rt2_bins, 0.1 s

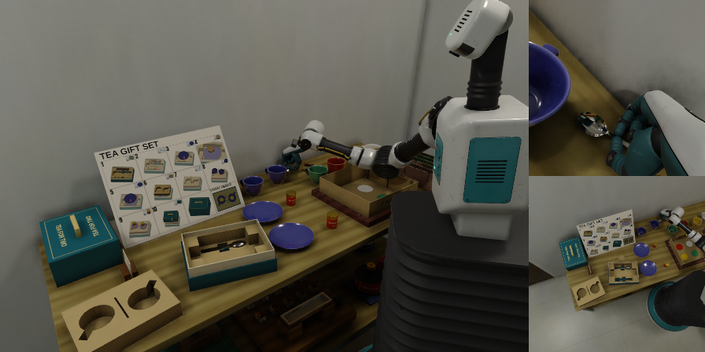R 553 -537 2, 0 0 -100, 88 -47 0, 0, tips 18 38 105, 19 53 107, 7 44 69, -10 40 61, -21 40 55. Base. Camera 289 892 673, 23 -87 -43, -97 -25 -3

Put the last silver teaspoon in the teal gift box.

0 128 128 128 128 128 128 254 128 128 128 128 128 128 128 128 128 128 128 128 128 128 128 128 128 128
